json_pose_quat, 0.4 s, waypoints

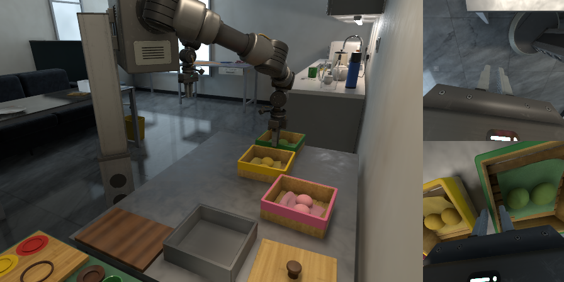R 575 -149 74, 0 0 -100, 81 58 -1, 26. L 329 330 222, -1 0 -100, -90 -44 1, 16. Base. Camera -142 -1082 548, 36 85 -38, 92 -40 -1
{"right": {"position": [0.575, -0.149, 0.074], "rotation": [0.001, -0.456, -0.890, 0.002], "gripper": 0.026}, "left": {"position": [0.329, 0.330, 0.222], "rotation": [0.003, 0.848, -0.531, -0.002], "gripper": 0.016}, "base": [0.000, 0.000, 0.000]}

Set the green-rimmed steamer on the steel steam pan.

{"right": {"position": [0.575, -0.149, 0.045], "rotation": [0.000, -0.456, -0.890, 0.002]}}
